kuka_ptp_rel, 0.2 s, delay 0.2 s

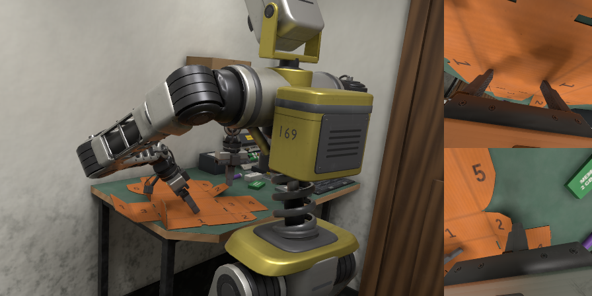R joints 92 34 -123 82 -83 60 -122, 492 -215 847, 0 -1 -100, -21 -98 1, 0. L joints 53 24 -76 80 -93 60 -57, 430 -16 818, -12 -57 -81, 98 -20 0, 99. Torso joints 448. Base. Camera -542 572 1257, 79 -57 -21, -57 -82 8

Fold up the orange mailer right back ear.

R: PTP_REL {A1 -0.15, A2 -2.14, A3 2.00, A4 -0.74, A5 2.05, A6 -1.52, A7 0.63}
L: PTP_REL {A1 0.20, A2 0.26, A3 -0.04, A4 0.83, A5 -0.21, A6 0.12, A7 0.73}
L: GRIP(99.7)
SET_torso({t1 -3.0})
SET_base({forward 0.0, left 0.2, turn_left 0.05})
